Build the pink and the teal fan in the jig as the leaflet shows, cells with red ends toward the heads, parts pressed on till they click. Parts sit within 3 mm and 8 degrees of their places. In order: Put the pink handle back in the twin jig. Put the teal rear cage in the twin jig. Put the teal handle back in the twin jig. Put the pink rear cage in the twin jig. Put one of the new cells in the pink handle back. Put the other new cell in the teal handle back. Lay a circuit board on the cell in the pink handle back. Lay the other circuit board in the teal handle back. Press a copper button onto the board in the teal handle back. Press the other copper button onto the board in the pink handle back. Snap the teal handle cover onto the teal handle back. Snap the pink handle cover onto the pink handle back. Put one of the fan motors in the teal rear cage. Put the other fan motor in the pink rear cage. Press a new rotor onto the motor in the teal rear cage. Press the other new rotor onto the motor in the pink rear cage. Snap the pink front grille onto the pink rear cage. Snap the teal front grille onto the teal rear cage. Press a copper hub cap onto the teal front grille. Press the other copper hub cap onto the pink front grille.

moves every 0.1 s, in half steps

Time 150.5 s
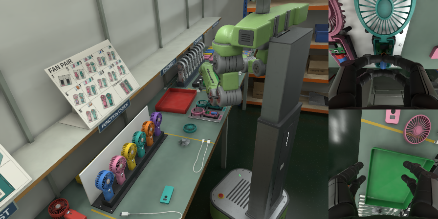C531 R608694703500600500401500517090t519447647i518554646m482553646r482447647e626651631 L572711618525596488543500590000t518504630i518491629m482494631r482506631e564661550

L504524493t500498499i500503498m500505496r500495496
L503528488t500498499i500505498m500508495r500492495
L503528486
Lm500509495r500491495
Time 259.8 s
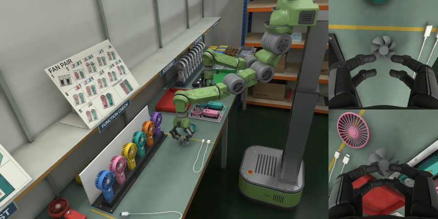C531 R560702655491600498534501406019t518484631i518519632m482506630r482494630e640660660 L508713528495599491591500458029t518522631i518478630m482478630r482522630e585646556

R438502379
R442506388500502502500
R451512404
R466516435
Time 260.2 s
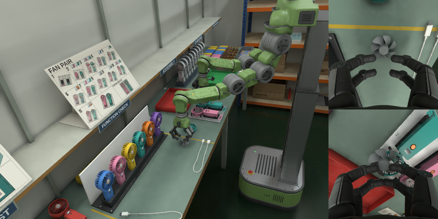C531 R548704632491600498534501406019t518484631i518519632m482506630r482494630e628654649 L508713528495599491591500458029t518522631i518478630m482478630r482522630e585646556

R482520463
R493512486
R499504498
hold
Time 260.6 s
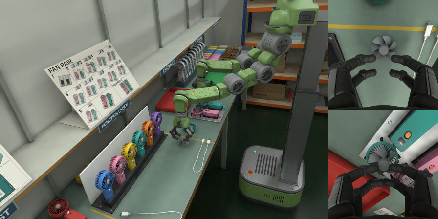C531 R545707627491600498534501406019t518484631i518519632m482506630r482494630e626653647 L508713528495599491591500458029t518522631i518478630m482478630r482522630e585646556

hold
hold
hold
R503498503
R503498505 L503496503
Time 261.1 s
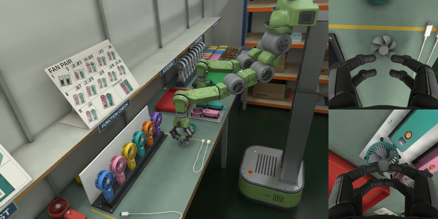C531 R545707627490599497534501406019t518484631i518519632m482506630r482494630e626653647 L508713528495599491591500458029t518522631i518478630m482478630r482522630e585646556

R503498505
hold
hold
hold
Rt501505497i499490495 L504514501
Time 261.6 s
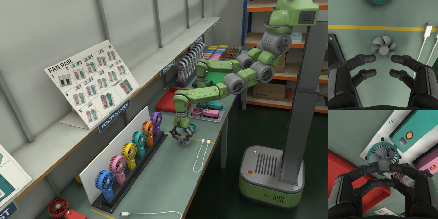C531 R545707627490599497534501406019t518484631i518519632m482506630r482494630e626653647 L508713529495599491591500458029t518522631i518478630m482478630r482522630e585646556

L505528503
L505536503
Ri499491495 L503530503
Rt499503498i499493497m500496498r500504498 L502518500
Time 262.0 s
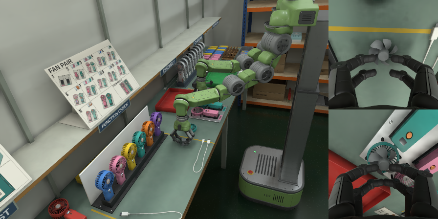C531 R545707627490599497534501406019t519484631i518519632m482506630r482494630e626653647 L508719529496599491591500458029t518522631i518478630m482478630r482522630e585648556

Ri499494497
Ri499494497
Ri499494497 Lt500497499i500503500m500502500r500498500
Ri499494497 Lt500495499i500505500m500505500r500496500
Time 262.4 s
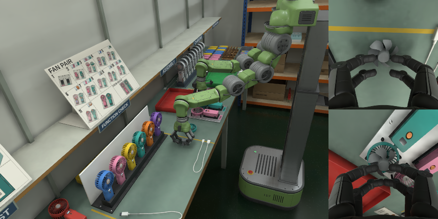C531 R545707627490599497534501406019t518484631i518519631m482506631r482494630e626653647 L508720529495599491591500458028t518522631i518478630m482478630r482522630e585648556

Lt500495500
Li500505500m500505500r500496500
Lt500502500i500499500m500505500r500496500
Lt500503500r500496501
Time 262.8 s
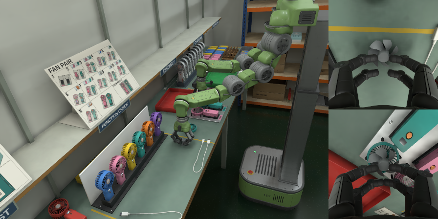C531 R545707627490599497534501406019t518484631i518519631m482506631r482494630e626653647 L508720529495599491591500458022t518519631i518481631m482484630r482517630e585648556

Lm500505501r500496501
Lm500505500r500496500
Lm500505500r500495500
Lm500505500r500495500
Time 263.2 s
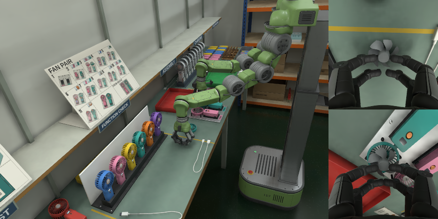C531 R545707627490600497534501406019t518484631i518519631m482506631r482494630e626653647 L508720529495599491591500458025t518521631i518480631m482489631r482512631e585648556

Lm500505500r500495500
Lm500505500r500495500
Lr500495500
Lt500495499i500503499m500502498r500498498
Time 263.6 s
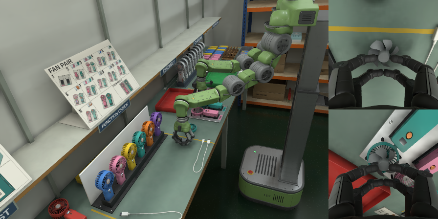C531 R545707627490599497534501406019t518484631i518519631m482506631r482494630e626653647 L508720529495599491591500458025t518521631i518480631m482494631r482508631e585648556

Lt500493498i500507497m500505496r500495496
Lt500493500i500505500m500502499r500497499
Lt500498500i500501500r500498500
Lt500497499i500505498m500505498r500495498
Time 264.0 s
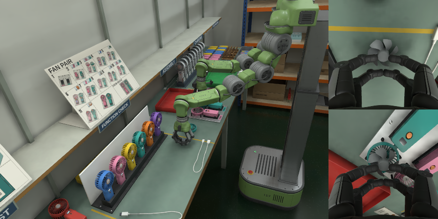C531 R545707627490599497534501406019t518484631i518519631m482506631r482494630e626653647 L508720529495599491591500458020t518517631i518481631m482494631r482507631e585648556

Lt500496498
Lt500495498i500507497m500507496r500493496
hold
Lm500506497r500494497
hold
R504500501
R503508503496500499500
R503516505495500497500
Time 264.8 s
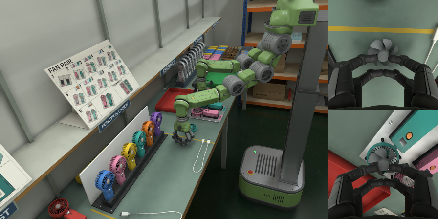C531 R545707627490599497534501406019t518484631i518519631m482506631r482494630e626653647 L508720529495599491591500458020t518517631i518481631m482495631r482506631e585648556

R501518504
R501518502498500500500
R502516500
R502514500
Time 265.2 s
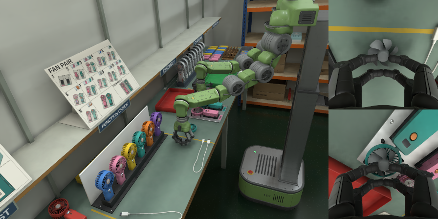C531 R545712628492600495534498406019t518484631i518519631m482506631r482494630e626654648 L508720529495599491591500458020t518517631i518481631m482495631r482506631e585648556

R502506500t501503499i499494497
Ri499494497
Ri499493497r500505498
Rt500504498i499492496m500494497r500506497
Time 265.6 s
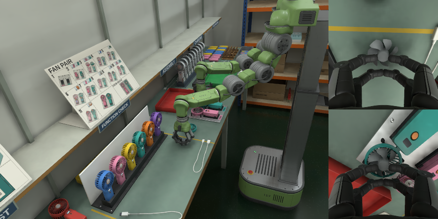C531 R545712628492600495534498406019t519483631i518519631m482506631r482494630e625654648 L508720529495599491591500458020t518517631i518481631m482495631r482506631e585648556

Rt500506497i499490495m500492495r500508495
Rt500511494i499483490m500485490r500515490
R504506501t500516490i499475484m500478483r500522483
R506512501t500518490i499473483m500477482r500523482
R508520502i499473483
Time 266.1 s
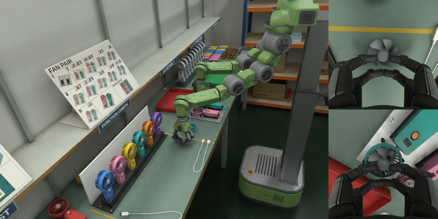C531 R545712628492599495534498406019t519484630i518519631m482505630r482495630e625654648 L508720529495599491591500458020t518517631i518481631m482495631r482506631e585648556

R510530502i499473483
R512538503t499517490i499473483
R512538503
hold
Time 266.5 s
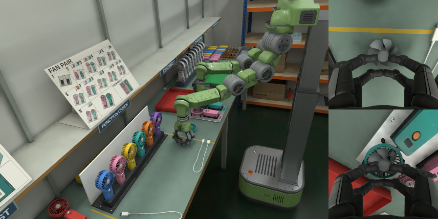C531 R545713628491599495533498406020t519484629i518520629m482505630r482495630e625654648 L509720529495599491591500458020t518517631i518481631m482495631r482506631e585648556

Ri500473485
hold
R510530500t500513494i500479490m500482487r500518487 L500498502
R508516502t500505499i500492498m500493497r500507497 L501484502
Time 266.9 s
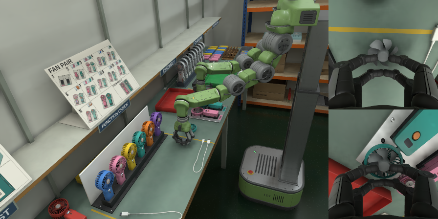C531 R545713628492600495533498406020t518484628i518520629m482505630r482495630e625653648 L509720529495599491591500458020t518517631i518481631m482495631r482506631e585648556

R504500501t500499500i500499500m500500501r500500501 L504468507500502500500
R504498501t500498500i500501501m500501500r500499500 L514456530500510500500i500508496m500507496r500493496
R504498501t500497500i500502500m500501499r500498499 L525452561500518500500
R506496501t500497500i500503501m500502499r500498499 L539456595500528500500t500494497i500509496m500508496r500492496e545522543
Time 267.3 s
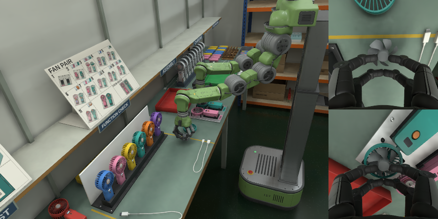C531 R544713627493600495534498406022t518482629i518520629m482507631r482493631e625654648 L510713535495599491588500452020t518517631i518481631m482495631r482506630e590648559

Rt500495500i500507500m500506499r500494499 L546464620500536500500
Rt500495501i500506501m500513500r500487500 L549474631500540500500
R502496500t500498501i500504501m500513500r500487500 L547478634500542498500
R502484500t500500502i500500501 L547480634500542498500
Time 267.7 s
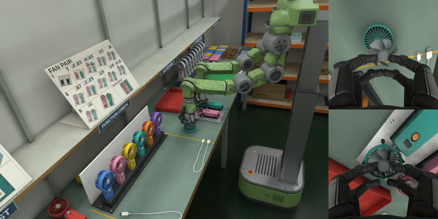C531 R545713628492600495534498406033t518477629i518526630m482517630r482483630e626654648 L520707560492599492572501431020t518517631i518481631m482495631r482506631e602653569

R504466507i500498500 L547478634500540498500
R517452533t500495500i500504500m500507500r500492500 L549478635500540498500
R535446562500500498500t500490501i500510505m500512502r500488502 L547480634500540498500
R552456594503500495500t500487506i500516513m500516509r500483509 L545488625502538499500
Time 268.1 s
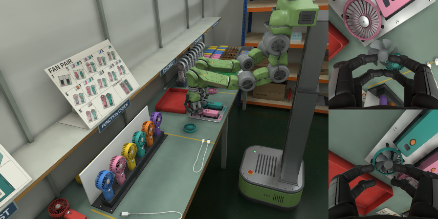C531 R548704634492600495534498406040t518473630i518529631m482526631r482474631e628655651 L528703587490599494550500413020t518517631i518481631m482495631r482506631e610653578

R561468615503498495500t500485514i500518515m500516515r500485515 L539500606502532499500
R567486625503498495500t500485514i500518511m500519513r500481513 L526514572502522499500
R567498627504500493500t500484510i500514505m500516508r500484508 L513522540500512498500
R567512627504500493500t500489504i500507502 L507516514
